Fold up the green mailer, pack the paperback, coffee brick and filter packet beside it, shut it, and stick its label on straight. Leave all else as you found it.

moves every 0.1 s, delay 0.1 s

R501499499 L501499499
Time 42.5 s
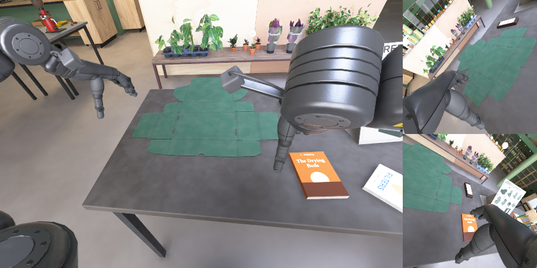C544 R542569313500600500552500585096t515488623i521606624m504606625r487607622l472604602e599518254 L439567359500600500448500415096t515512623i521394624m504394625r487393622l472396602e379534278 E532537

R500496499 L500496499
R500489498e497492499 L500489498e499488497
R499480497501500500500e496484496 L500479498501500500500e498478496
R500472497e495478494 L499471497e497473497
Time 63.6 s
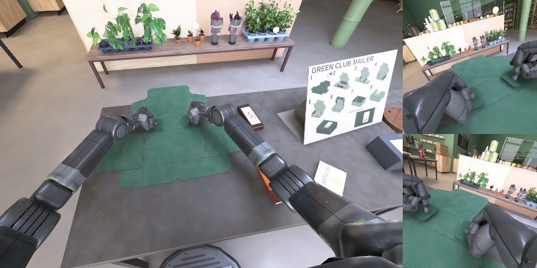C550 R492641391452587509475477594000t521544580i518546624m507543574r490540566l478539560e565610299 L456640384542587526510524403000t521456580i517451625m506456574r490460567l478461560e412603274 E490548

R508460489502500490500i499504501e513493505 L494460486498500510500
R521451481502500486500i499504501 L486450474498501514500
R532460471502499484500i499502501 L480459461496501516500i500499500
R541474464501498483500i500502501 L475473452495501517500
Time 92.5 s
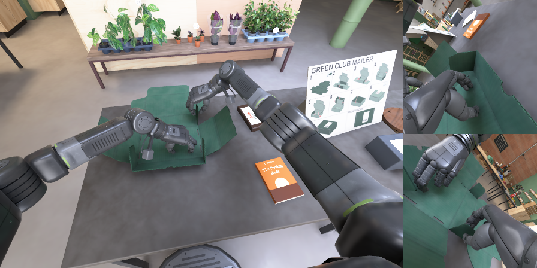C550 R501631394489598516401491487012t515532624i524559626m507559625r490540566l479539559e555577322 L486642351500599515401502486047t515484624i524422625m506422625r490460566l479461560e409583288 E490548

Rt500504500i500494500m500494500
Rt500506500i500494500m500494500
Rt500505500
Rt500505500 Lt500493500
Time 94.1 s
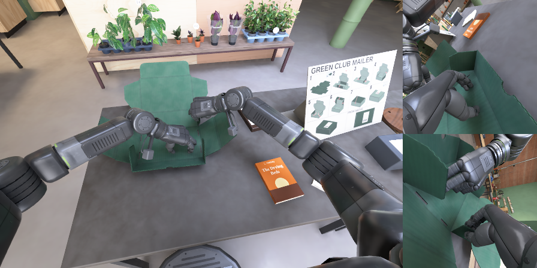C550 R502629383487584553401493487000t513538624i526549625m504550625r491540558l479540553e584594308 L486642351500599515401502486044t516482624i524423625m506422625r490460566l479461560e409583288 E490548

R500514479480499488500t508530486r499501499l500501499
R500518481480500489500 L496504499t500500501i499500500
R500521484481500490500i493484493m501489494l500501499 L496486500t500502501
R501519489485500493500r500501499l500501499 L491470499t500504501
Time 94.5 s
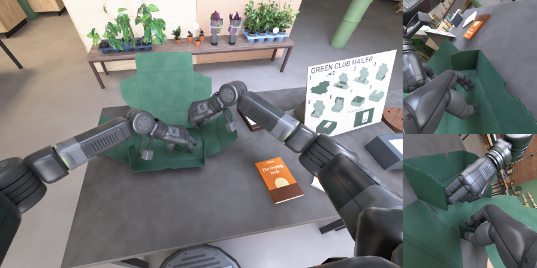C550 R503633375499594533401503488000t512537624i526550625m504549624r490541557l478541552e582591311 L486641351501599514401503486039t515476624i524422626m506422625r490460566l479461560e409584288 E490548

R501515494 L480458497500501498500t500505500
R503511497496500498500 L469460493499500498500t500505500
R502509499 L466462492498500498500
Rt508530486m501491496r500501499 L466463492498500498500
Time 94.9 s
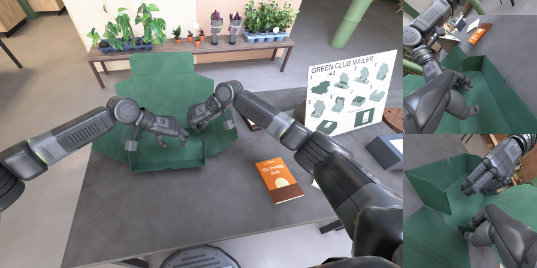C550 R503635373502597525401506487000t513537624i521550626m504548623r490542556l478542551e579590313 L479629349503599514401504487044t515481625i523423626m506422625r490460566l479461560e402579285 E490548

R502508500 L467463492498501498500e475481486
L462470492497501498500
L456481491496500498500
L449491489494500498500
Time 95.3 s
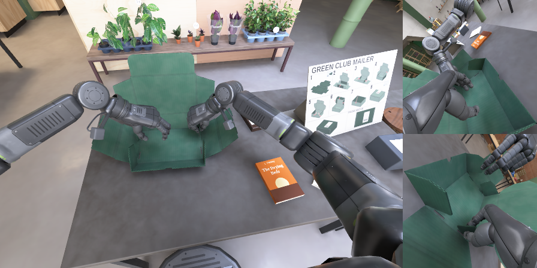C550 R503636372503597524401506487000t515537624i521550625m508549624r490543556l478542551e579591313 L466615346505599511401507487046t515483625i523423626m506422625r490460566l479461560e393572280 E490548

L447495489494500498500
L457496492495501498500
L477498496
hold
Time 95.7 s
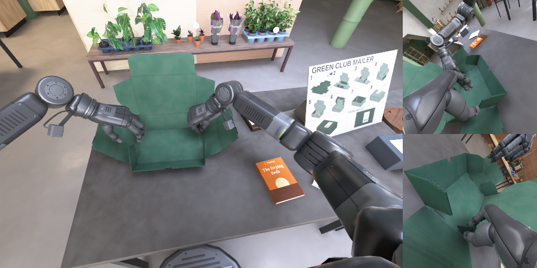C550 R503636372503597524401506487000t515537624i521550625m508549624r490543556l478542551e579591313 L447612342508600505401509486046t515483625i523423626m506422625r490460566l479461560e385570271 E490548

L501500500
hold
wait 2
L501499499
L501499498
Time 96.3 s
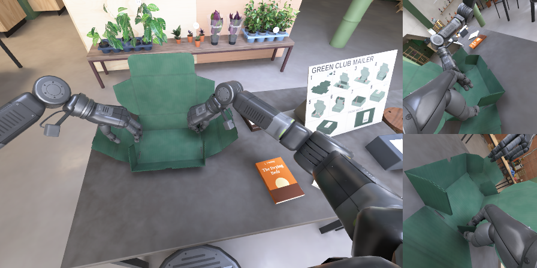C550 R503636372503597524401506487000t515537624i521550625m508549624r490543556l478542551e579591313 L445613342509600504401509487046t515483625i523423626m506422625r490460566l479461560e385570271 E490548

hold
hold
Rt506531485i498485493m497491496 L501500500
hold
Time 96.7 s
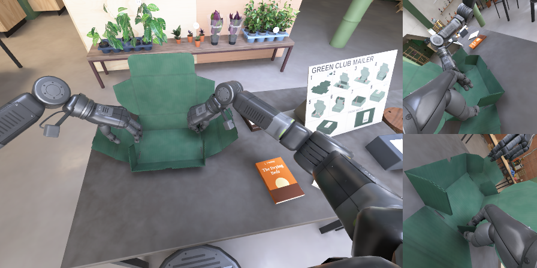C550 R503636372503597524401506487000t515537624i521550625m508549624r490543556l478542551e579591313 L445612341509600504401509487046t515483625i523423626m506422625r490460566l479461560e385570270 E490548

L501501500t500496500i500503500m500503500
R502507499500501500500t505532485i495488495m501493497 L500509500500501501500t500494500i500505500m500505500
R503508498502502500500 L500518500500502500500i500505500m500505500e503504502
R504509497503502501500 L500524500500503500500t500495500i500506500m500505500
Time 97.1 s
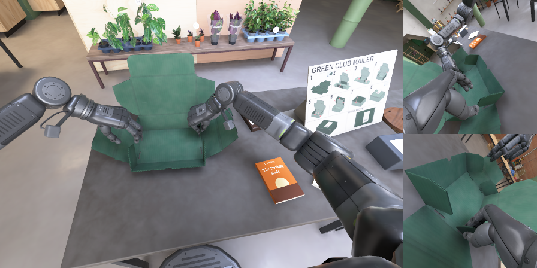C550 R503636372503597524401506488000t516536625i526548625m504548624r490543556l478542551e579591312 L445614341508600504401509487041t515481625i523425626m506425625r490460566l479461560e385571270 E490548

R504509497503502501500 L501525500t500499500i500501500m500501500
R504512498499502499500 L501525499500502500500t501493498i500504499m500504499r500500499l500500499
R503514499494501498500i495487494m498491496 L501522499t500498500i500502500m500503500r499500500l500499500
R502513499 L500514499t500495499i500503499m500503499l500500499
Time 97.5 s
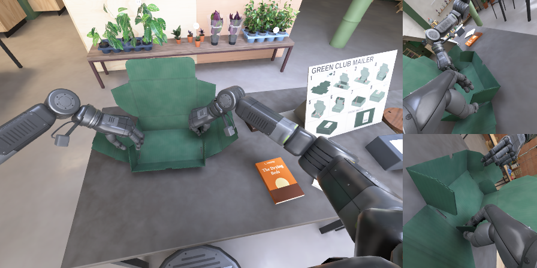C550 R504637372502596529401505490000t516537624i525549625m507549625r490543556l478542551e582593310 L445622341509600503401509490033t515477625i523429626m506428625r490460566l479461560e386574271 E490548

Lt500492498i500504499m500504499r500500498l500500498
Rt504530486i502486494m499488493 Lt500501500i501500500m500501500r501500500l500500501
R505510502497501499500 Li500499501m500500501r500500501l500500501
Li500498501
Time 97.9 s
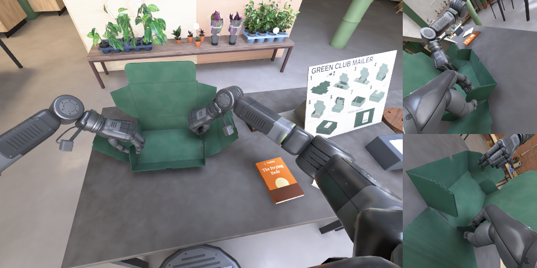C550 R504639371503597525401506490000t514537624i519549625m506548624r490543554l478542550e581593311 L445627341509600503401509491021t515469623i524434624m506433624r490460565l479461558e387576271 E490548

L501499501
R503509501
hold
L501499502
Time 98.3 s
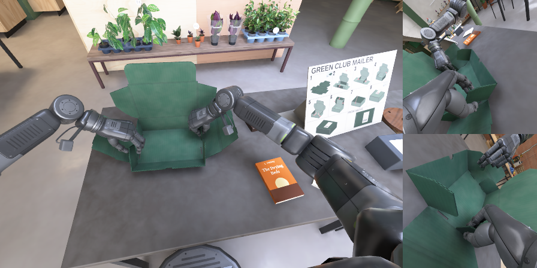C550 R504639371504597525401506491000t515536625i522547625m506548624r490543554l478542550e580592311 L445627342509600503401509491027t515474624i524432625m506432625r490460566l478461560e387576271 E490548

Rt504532486m499490494
hold
hold
Rm498491495
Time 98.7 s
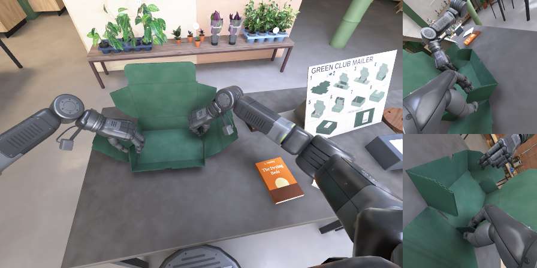C550 R504639371504597525401506491000t515536625i522547624m507548624r490543554l478542550e580592311 L445627342509600503401509491028t515474624i524432625m506432625r490460566l478461560e387576271 E490548

hold
Lt500495500i500505500m500505500
R504508501498500499500
Rt505532485m502490494 Li500505500m500506500
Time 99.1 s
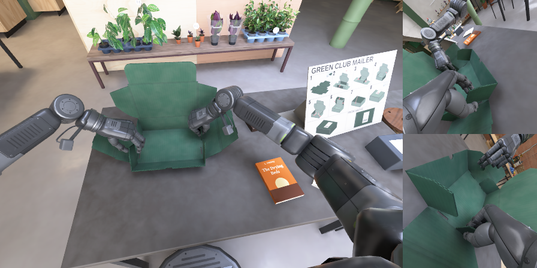C550 R504639371504597524401506491000t515535625i522547624m502547623r490543554l478542550e580592311 L445627342509600503401509491026t515474624i524432625m506433626r490460566l478461560e387576271 E490548

Lt500496500i500505500m500506500
Lt500497500i500505500m500506500
Ri497487493m498492496 Lt500497500i500506500m500506500
Lt500496500i500506500m500506500
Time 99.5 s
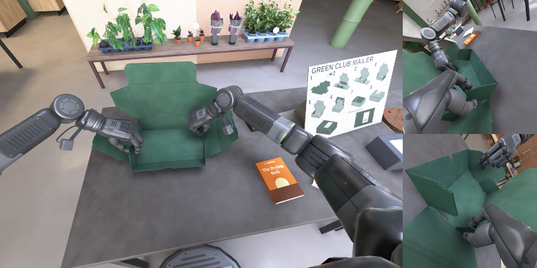C550 R504639371504597524401507491000t516535625i522547624m508547623r490543554l478542550e580592311 L445627342509600503401509491013t515468624i524439626m506441626r490460566l478461560e387576271 E490548

Li500506500m500506500
Ri497485493m502489494 Lt500496500i500506499m500506499
R503508501 Lt500496500i500505499
Lt500496500i500503500
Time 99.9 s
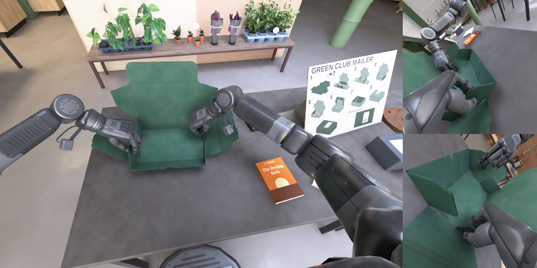C550 R504639371504597524401507490000t515536624i522548625m502548624r490543554l478542550e580592311 L445627342509600503401509491002t515464624i524446626m506448626r490460566l478461560e387576271 E490548

Ri496484492 Lt501490497i499504499m499504498r500500499l501500499
Lt502480492i497509496m499509495r500500497l501500497
Lt503472486i496514493m498514492
L501501502r500500497
